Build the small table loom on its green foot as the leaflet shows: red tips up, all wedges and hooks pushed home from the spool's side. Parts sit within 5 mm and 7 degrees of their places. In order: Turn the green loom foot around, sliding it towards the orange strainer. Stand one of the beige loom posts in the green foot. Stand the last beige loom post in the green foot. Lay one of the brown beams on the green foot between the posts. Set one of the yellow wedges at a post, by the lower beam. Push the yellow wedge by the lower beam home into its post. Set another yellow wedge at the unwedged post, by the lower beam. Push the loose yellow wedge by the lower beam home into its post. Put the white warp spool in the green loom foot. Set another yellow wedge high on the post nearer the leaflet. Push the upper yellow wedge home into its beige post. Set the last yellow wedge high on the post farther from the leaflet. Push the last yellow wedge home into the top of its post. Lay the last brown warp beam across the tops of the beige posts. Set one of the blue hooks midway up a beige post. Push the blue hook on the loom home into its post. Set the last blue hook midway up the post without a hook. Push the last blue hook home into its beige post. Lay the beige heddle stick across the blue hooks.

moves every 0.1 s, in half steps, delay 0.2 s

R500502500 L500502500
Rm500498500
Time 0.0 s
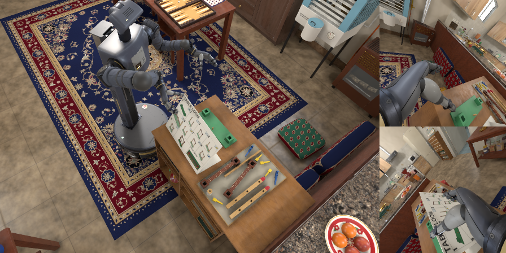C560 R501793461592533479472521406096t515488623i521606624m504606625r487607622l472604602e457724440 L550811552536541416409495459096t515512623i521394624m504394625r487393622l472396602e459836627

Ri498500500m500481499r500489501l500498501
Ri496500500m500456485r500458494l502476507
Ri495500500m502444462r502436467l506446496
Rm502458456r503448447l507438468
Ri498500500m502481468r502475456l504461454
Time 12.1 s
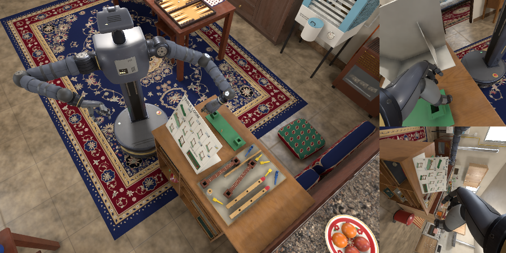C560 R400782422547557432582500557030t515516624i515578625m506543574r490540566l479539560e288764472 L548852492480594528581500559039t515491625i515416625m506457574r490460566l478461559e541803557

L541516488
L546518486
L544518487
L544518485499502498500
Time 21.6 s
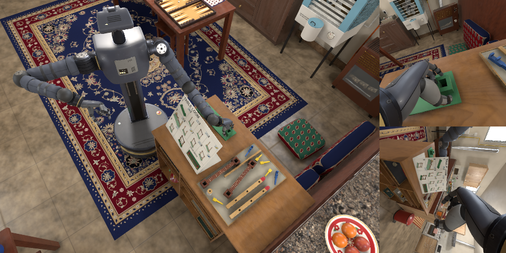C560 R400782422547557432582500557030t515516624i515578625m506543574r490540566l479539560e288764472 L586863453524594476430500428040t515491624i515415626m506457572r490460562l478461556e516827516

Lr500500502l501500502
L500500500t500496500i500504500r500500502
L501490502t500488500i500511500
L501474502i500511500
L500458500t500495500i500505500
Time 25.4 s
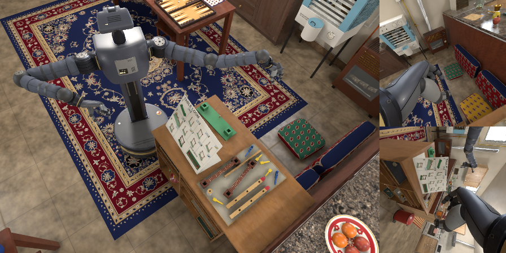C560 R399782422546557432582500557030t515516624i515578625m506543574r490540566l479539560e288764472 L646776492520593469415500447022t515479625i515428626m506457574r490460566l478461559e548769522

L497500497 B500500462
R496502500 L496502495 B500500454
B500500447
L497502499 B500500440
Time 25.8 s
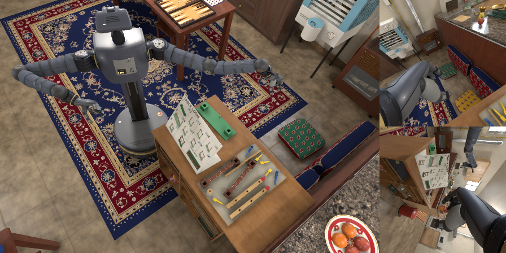C560 R388782424540557428588500548030t515516624i515578625m506543574r490540566l479539560e282764482 L640776469516593467410500455022t515479625i515428626m506457574r490460566l478461559e546769510

B500500434
L497500499 B500500429
R498504501 B500500426
B500500423
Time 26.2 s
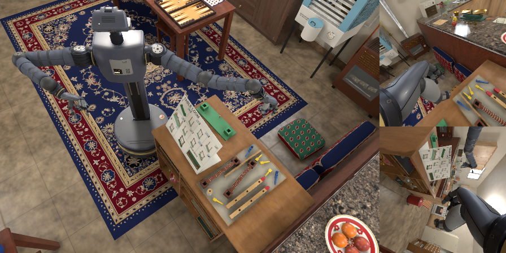C560 R365782430525557422595500531030t515516624i515578625m506543574r490540566l479539560e273764507 L621776427510593464404500473022t515479625i515428626m506457574r490460566l478461559e538769486

B500500421
L500502500 B500500420
B500500421
L498502501 B500500424
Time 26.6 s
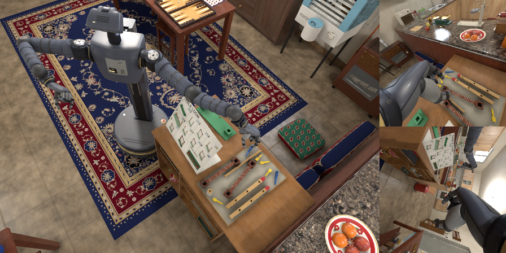C560 R340782444506557418600500507030t515516624i515578625m506543574r490540566l479539560e269764540 L588776379501593463400500497022t515479625i515428626m506457574r490460566l478461559e521769457

B500500427
B500500431
B500500436
L503502503 B500500443
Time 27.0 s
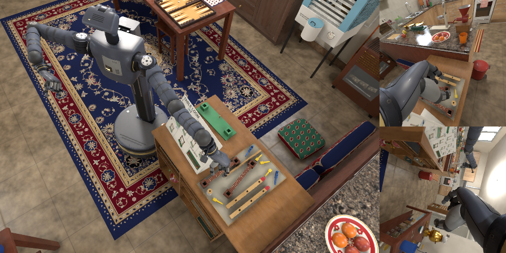C560 R319782463487557419599500484030t515516624i515578625m506543574r490540566l479539560e273764573 L545776342492593464402500520022t515479625i515428626m506457574r490460566l478461559e498769433

B500500450
B500500458
B500500466
L503502501 B500500475
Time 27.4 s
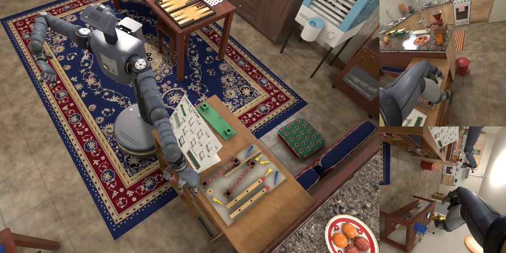C560 R307782479473557422595500467030t515516624i515578625m506543574r490540566l479539560e280764597 L510776322487593466407500536022t515479625i515428626m506457574r490460566l478461559e477769419

R501502497 B500500485
L505504502 B500500494
L505504502 B497500497
B491500495
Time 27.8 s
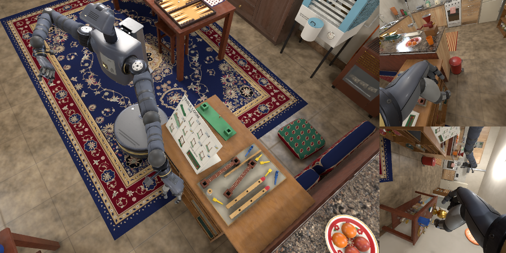C560 R303782486468557424592500461030t515516624i515578625m506543574r490540566l479539560e285764607 L495775316484593467410500543022t515479625i515428626m506457574r490460566l478461559e467769414

B483500490
B477500485
B471500481
R503500503 B464501478
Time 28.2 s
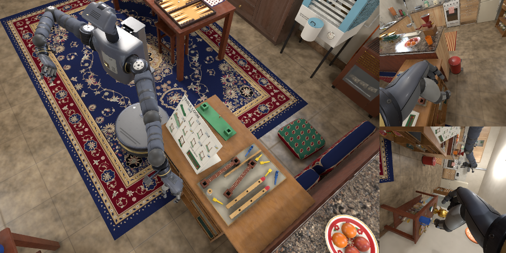C560 R305782492467557425591500459030t515516624i515578625m506543574r490540566l479539560e289764612 L494776318484593467410500545022t515479625i515428626m506457574r490460566l478461559e467769416

R503500501 L498502501 B458501474
B454501471
B449501469
B444502465
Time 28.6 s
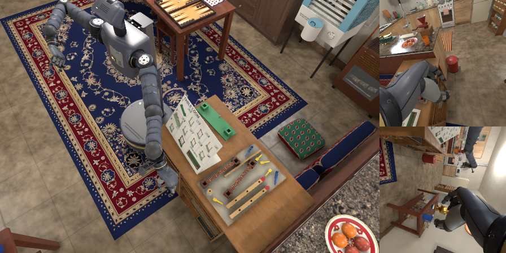C560 R312782513461557428588500453030t515516624i515578625m506543574r490540566l479539560e303764632 L487776326481593468414500551022t515479625i515428626m506457574r490460566l478461559e468769425

R502502504 B440502462
B437502461
B434502461
L501502502 B432503458
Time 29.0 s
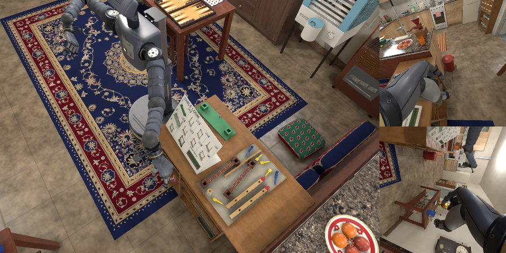C560 R326782543453557432582500443030t515516624i515578625m506543574r490540566l479539560e330764662 L480776338478593471420500560022t515479625i515428626m506457574r490460566l478461559e471769438

B430503456
B429503457
B429503458
L502504499 B429503457
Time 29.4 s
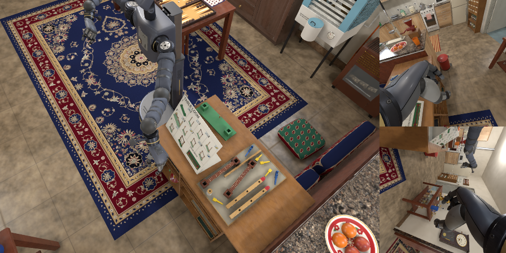C560 R347782577445557439574500433030t515516624i515578625m506543574r490540566l479539560e366764694 L472775354474593474429500570022t515479625i515428626m506457574r490460566l478461559e477769453

B430503457
B432503458
B434503460
B437503462
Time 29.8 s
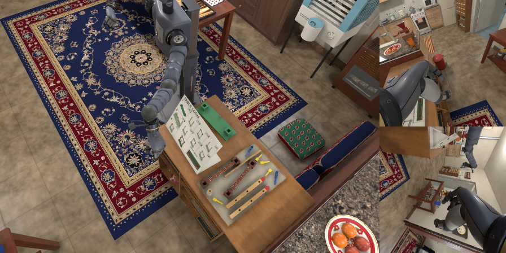C560 R374782609437557447564500423030t515516624i515578625m506543574r490540566l479539560e408764722 L467776370471593477439500579022t515479625i515428626m506457574r490460566l478461559e486769468

B440502465
B444502467
L501504497 B448502469
B454502471
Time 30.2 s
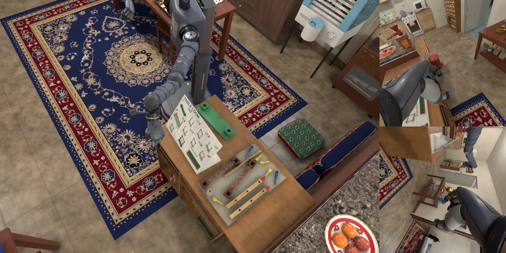C560 R400782633431557455555500416030t515516624i515578625m506543574r490540566l479539560e449764742 L465775386468593481448500586022t515479625i515428626m506457574r490460566l478461559e495769481

B459501476
B465501480
L499506498 B470501483
R496502495 L501506497 B477501486
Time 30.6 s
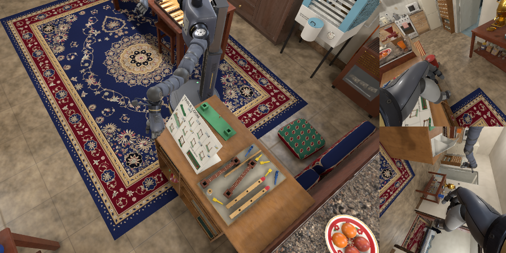C560 R421782649428557461547500412030t515516624i515578625m506543574r490540566l479539560e481764754 L465775397467593484456500590022t515479625i515428626m506457574r490460566l478461559e503769490

R497504497 L502504499 B484501491
B490501494
B495501495
B492501487
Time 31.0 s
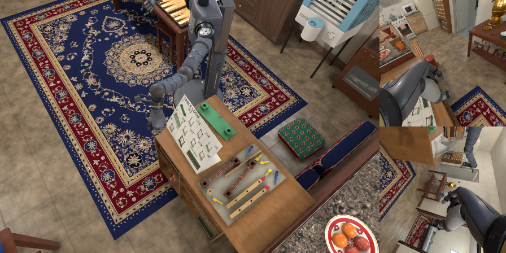C560 R432782655426557464544500410030t515516624i515578625m506543574r490540566l479539560e496764758 L466775401466593485460500591022t515479625i515428626m506457574r490460566l478461559e508769493

B481501471
R504500505 L499498507 B468502456
B459502447
R512498508 B454503442
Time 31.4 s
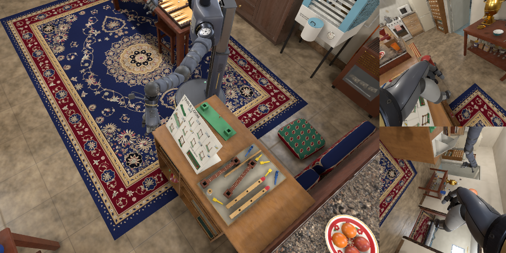C560 R438783663424558469538500407030t515516624i515578625m506543574r490540566l479539560e508764761 L455777407466593488466500594022t515479625i515428626m506457574r490460566l478461559e506769496

L504502500 B453503441
B458502446
L496508495 B466502456
L497506497 B477501469
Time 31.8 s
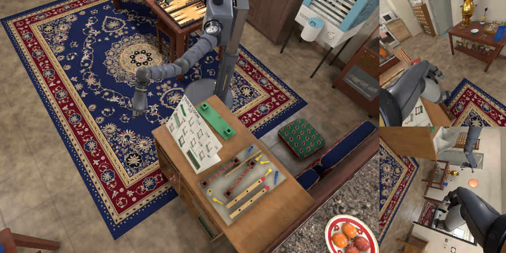C560 R469782686419557483520500402030t515516624i515578625m506543574r490540566l479539560e553764769 L438775432463593494484500599022t515479625i515428626m506457574r490460566l478461559e502769509

B489501486
R492504497 L500506496 B495500492
L496508495500500500500 B491501480
R497502499 L496504500 B482501463
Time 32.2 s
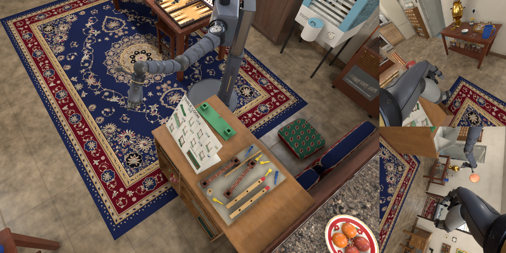C560 R482782693418557489513500401030t515516624i515578625m506543574r490540566l479539560e578764769 L432775442463593497491500600022t515479625i515428626m506457574r490460566l478461559e501769515

B474502451
L512490508 B468502445
R510500502 B464502439
B463502436
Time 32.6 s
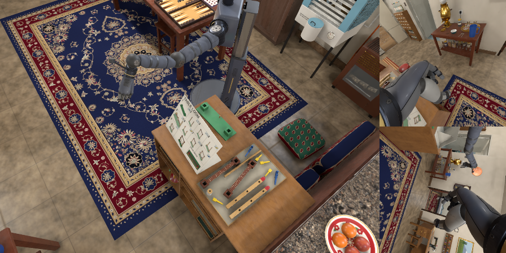C560 R499782704418557500500500400030t515516624i515578625m506543574r490540566l479539560e599764767 L416776461463593502504500600022t515479625i515428626m506457574r490460566l478461559e497769523

L497508497 B464502435
B467502440
B472502448
L503502501 B478501461
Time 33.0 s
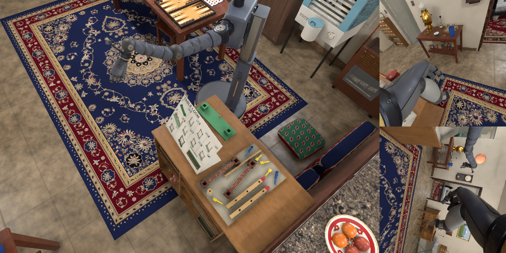C560 R532782715420557517480500402030t515516624i515578625m506543574r490540566l479539560e643764757 L402776494464593509524500597022t515479625i515428626m506457574r490460566l478461559e493769539

L498506496 B486501476
L497508493 B494500490
R490504498 L496508495 B497500492
L497506499 B494501484
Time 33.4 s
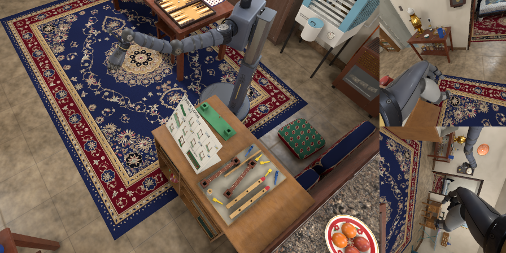C560 R551782718422557525469500405031t515516624i515578625m506543574r490540566l479539560e669764747 L399775512465593513534500594022t515479625i515428626m506457574r490460566l478461559e493770548

R502502504 L502500504 B489501472
L507494506 B484501463
B480501456
B476501449
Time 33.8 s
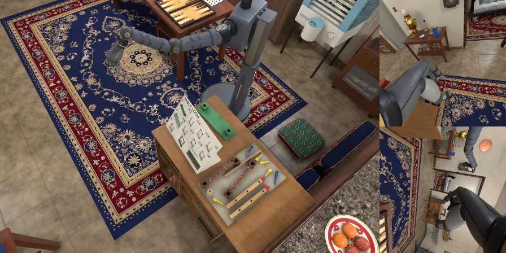C560 R558782720424557530463500407031t515516624i515578625m506543574r490540566l479539560e677764742 L394776523466593515540500592022t515479625i515428626m506457574r490460566l478461559e492770553

R501502497 B473502442
L500504500 B470502436
B468502432
L504500500 B466502428
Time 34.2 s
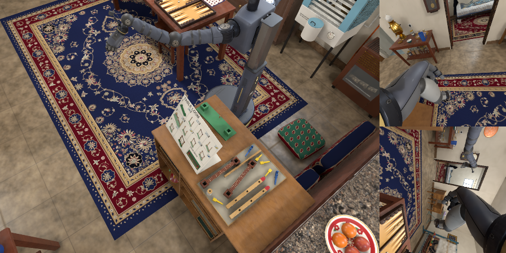C560 R587782721430557543448500415031t515516624i515578625m506543574r490540566l479539560e706764724 L390776557469593521556500583022t515479625i515428626m506457574r490460566l478461559e491769568

B466503425
B466503424
B467503427
B468502431
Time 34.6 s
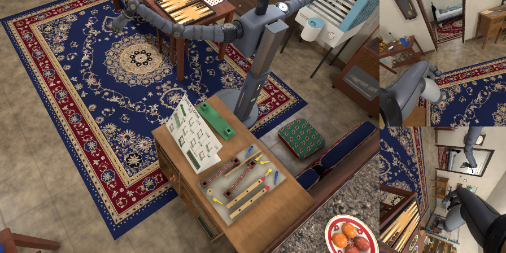C560 R624782715442557558429500429031t515516624i515578625m506543574r490540566l479539560e739764690 L395776601475593527573500568022t515479625i515428626m506457574r490460566l478461559e495770588

B470502436
B473502441
B476502448
B480501458
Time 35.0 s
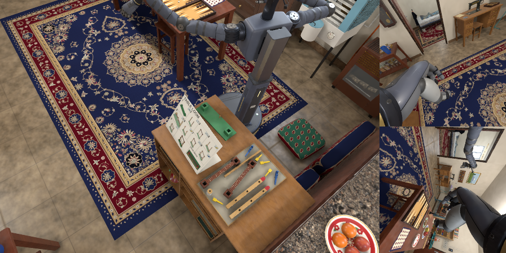C560 R656782701456557569416500446031t515516624i515578625m506543574r490540566l479539560e764764652 L408776640481593532586500550022t515479625i515428626m506457574r490460566l478461559e503770606

L497504499 B484501467
R496502502 L497504497 B489501476
L497504499 B494501485
R497504503 L498504496
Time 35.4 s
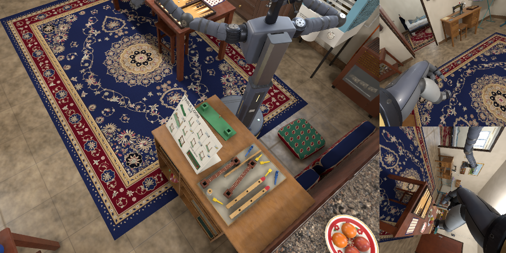C560 R674782690465557574409500457031t515516624i515578625m506543574r490540566l479539560e775764624 L419775661485593534592500539022t515479625i515428626m506457574r490460566l478461559e510769616

B500501501
B501501507
L500502500 B500501514
R499500498 B500501520
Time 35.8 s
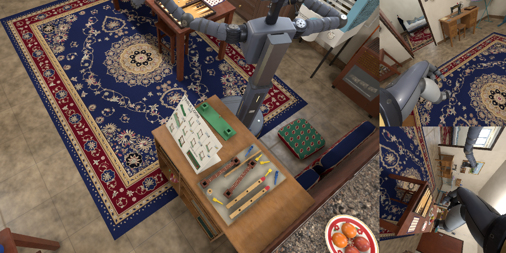C560 R674782689465557574409500458031t515516624i515578625m506543574r490540566l479539560e776764620 L419776661485593534592500538022t515479625i515428626m506457574r490460566l478461559e511770616

L501502497 B500501527
R497502499 B500501533
L499504498 B500501538
B500501543
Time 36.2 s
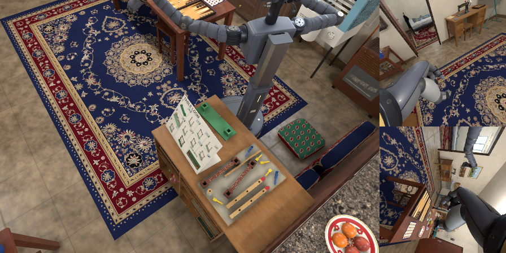C560 R666782691460557572412500452031t515516624i515578625m506543574r490540566l479539560e773764629 L414775645483593533589500545022t515479625i515428626m506457574r490460566l478461559e508770608

R500502500 L500502496 B500501548
B499501553
B499501558
R499502498 B499501562
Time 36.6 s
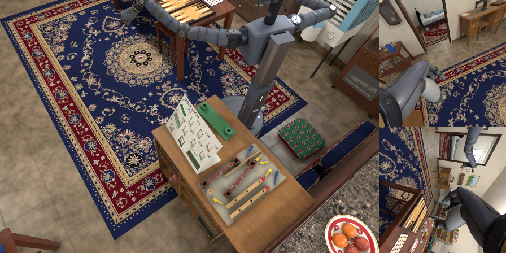C560 R649782693451557566420500440031t515516624i515578625m506543574r490540566l479539560e764764646 L406776612479593531582500557022t515479625i515428626m506457574r490460566l478461559e505770590

L499502498 B500501566
L499502498 B499501569
R498502501 B499501572
B499501575
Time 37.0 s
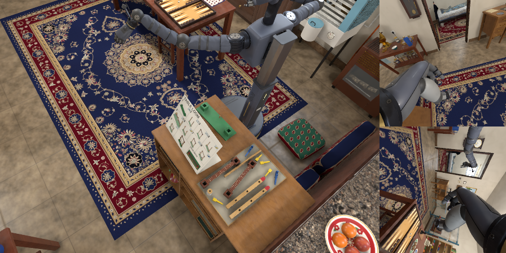C560 R625782692439557555433500425031t515516624i515578625m506543574r490540566l479539560e748764667 L402776564473593526569500572022t515479625i515428626m506457574r490460566l478461559e504770564

L503502497 B499501578
B499501580
B499501582
B499501583
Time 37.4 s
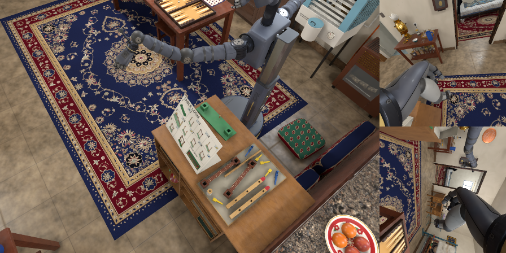C560 R597782685428557539453500412031t515516624i515578625m506543574r490540566l479539560e723764689 L411776508468593519551500586022t515479625i515428626m506457574r490460566l478461559e510770532

B499501583
B499501584
B499501584
B499501584
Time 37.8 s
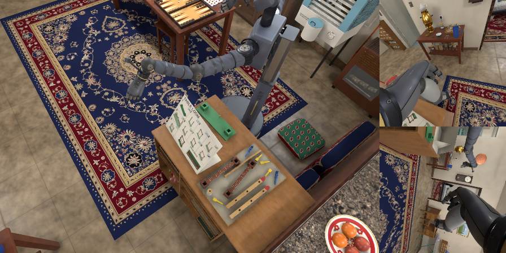C560 R570782669420557519477500403031t515516624i515578625m506543574r490540566l479539560e691764706 L435776451464593510527500596022t515479625i515428626m506457574r490460566l478461559e525770499

B499501583
B499502581
B499502579
B498502577
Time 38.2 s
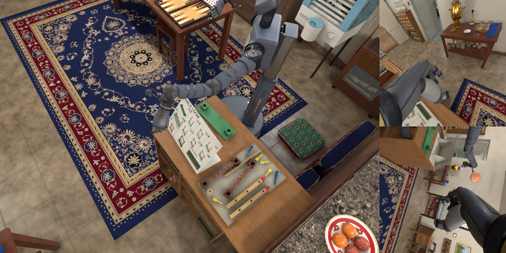C560 R548782647418557498502500400031t515516624i515578625m506543574r490540566l479539560e655764714 L473776402463593501502500600022t515479625i515428626m506457574r490460566l478461559e547770471

B498502575
B499502573
B499502569
L498502501 B499502564
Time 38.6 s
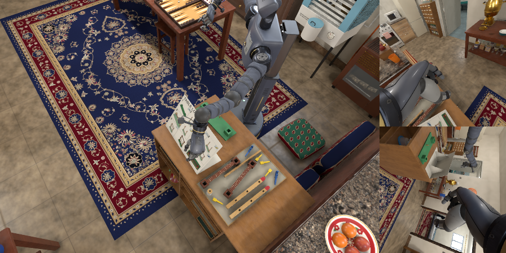C560 R533782623421557479526500403031t515516624i515578625m506543574r490540566l479539560e622764713 L518776367464593492478500598022t515479625i515428626m506457574r490460566l478461559e574770452

B499502560
B498502556
R501502502 L499502503 B498502551
B498502548
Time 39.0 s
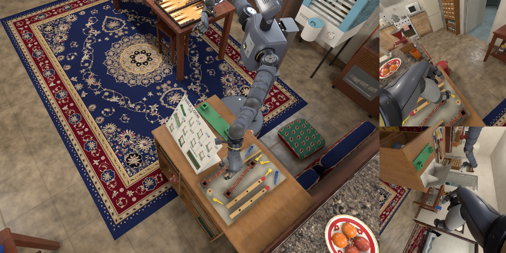C560 R525782600426557464544500410031t515516624i515578625m506543574r490540566l479539560e593764705 L561776346466593485459500591022t515479625i515428626m506457574r490460566l478461559e600770440

R501502502 B498502543
B498503537
L499502503 B498503531
B498503525
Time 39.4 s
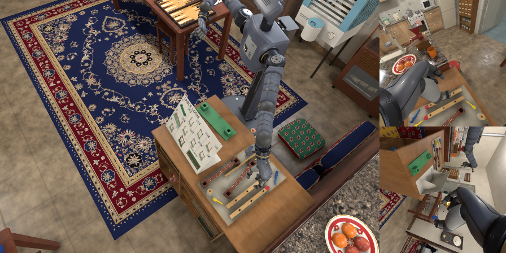C560 R523782584432557454556500417031t515516624i515578625m506543574r490540566l479539560e575764697 L593776337468593480447500585022t515479625i515428626m506457574r490460566l478461559e620770435

B498503520
L499500503 B499503515
R499502503 L496502502 B499503509
hold
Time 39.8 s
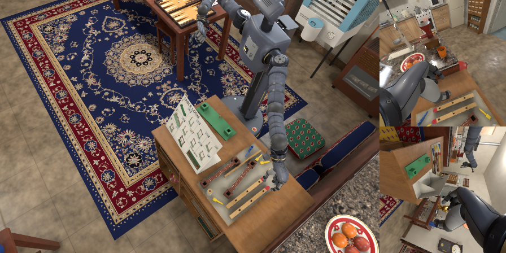C560 R522782575436557449562500422031t515516624i515578625m506543574r490540566l479539560e565764691 L611776335470593478441500581022t515479625i515428626m506457574r490460566l478461559e632770434

hold
hold
hold
R502502499
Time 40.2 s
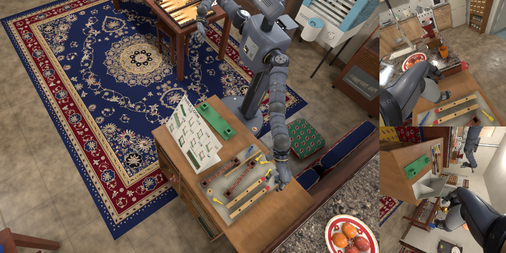C560 R522782574436557448563500422031t515516624i515578625m506543574r490540566l479539560e563764690 L613776334470593478440500580022t515479625i515428626m506457574r490460566l478461559e634770434

hold
hold
B500500500
R500508500 L501508502
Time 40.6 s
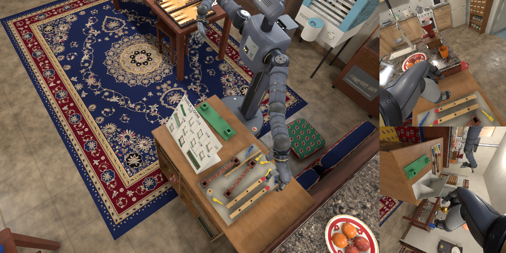C560 R523782574436557448563500422031t515516624i515578625m506543574r490540566l479539560e564764690 L613776334470593478440500580022t515479625i515428626m506457574r490460566l478461559e634770434

R500520500e499516498 L500520500e498512501
R500534500e500534500 L500534500e498526501
R500546500e500542500 L501546502e500540500
R500552500e500542500 L501552502e502544499
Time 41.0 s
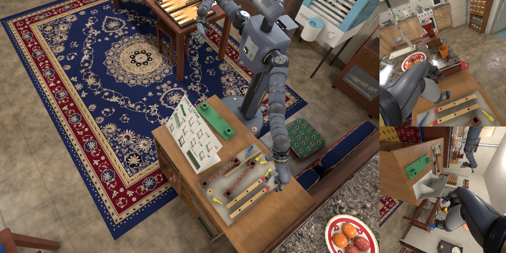C560 R523785574436557448563500422031t515516624i515578625m506543574r490540566l479539560e564765690 L613779334470593478440500580022t515479625i515428626m506457574r490460566l478461559e634771434

R500552500e500542500 L500550500e500542500
R500546500e500542500 L500546500e498538501
R500544500e500542500 L501544502e498538501
R500542500e499540498 L501544502e498536501
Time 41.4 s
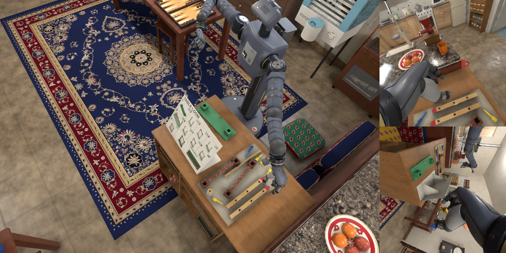C560 R523796574436557448563500422031t515516624i515578625m506543574r490540566l479539560e564775690 L613789334470593477440500580022t515479625i515428626m506457574r490460566l478461559e634782434

R500542500e500538500 L501542502e500534500
R500540500e500538500 L500540500e500532500
R501536502e499538498 L500534500e497528499
R500524500e497532499 L501522502e496518500
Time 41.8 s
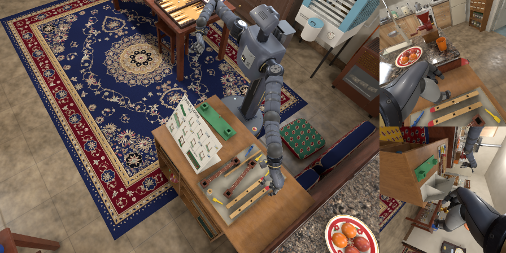C560 R523805574436557448563500422031t515516624i515578625m506543574r490540566l479539560e564784690 L613798334470593478440500580022t515479625i515428626m506457574r490460566l478461559e634791434

hold
hold
R501502502
hold
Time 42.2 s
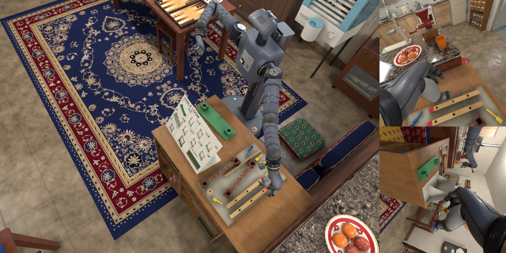C560 R522808574436557448563500422031t515516624i515578625m506543574r490540566l479539560e563791690 L613802334470593477440500580022t515479625i515428626m506457574r490460566l478461559e634796434

hold
L498522501
L496542502
L496564500500502500500
